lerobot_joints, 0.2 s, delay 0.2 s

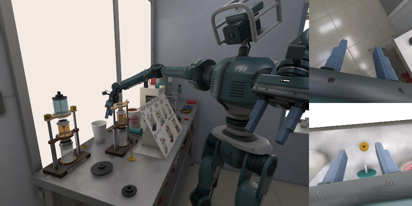R joints 98 71 -123 65 -89 52 38, 493 -632 123, 26 -23 -94, -66 -75 0, 51. L joints 82 82 -55 130 -100 87 47, 420 332 366, 58 0 -81, 1 -100 0, 48. Torso joints 493. Base. Camera 771 497 508, -48 -84 -26, -87 49 0
{"right_j1.pos": 98.1, "right_j2.pos": 71.1, "right_j3.pos": -123.1, "right_j4.pos": 64.7, "right_j5.pos": -89.4, "right_j6.pos": 51.8, "right_j7.pos": 38.5, "right_grip.pos": 46, "left_j1.pos": 82.0, "left_j2.pos": 82.5, "left_j3.pos": -55.0, "left_j4.pos": 130.2, "left_j5.pos": -99.6, "left_j6.pos": 87.2, "left_j7.pos": 46.6, "left_grip.pos": 43, "t1.pos": 493.1, "forward.pos": 0.0, "left.pos": 0.0, "turn_left.pos": 0.0}

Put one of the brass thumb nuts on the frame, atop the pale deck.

{"right_j1.pos": 86.1, "right_j2.pos": 66.3, "right_j3.pos": -122.7, "right_j4.pos": 58.5, "right_j5.pos": -84.9, "right_j6.pos": 41.6, "right_j7.pos": 38.0, "right_grip.pos": 46, "left_j1.pos": 81.9, "left_j2.pos": 82.5, "left_j3.pos": -55.0, "left_j4.pos": 130.2, "left_j5.pos": -99.6, "left_j6.pos": 87.2, "left_j7.pos": 46.6, "left_grip.pos": 43, "t1.pos": 493.1, "forward.pos": 0.0, "left.pos": 0.0, "turn_left.pos": 0.0}
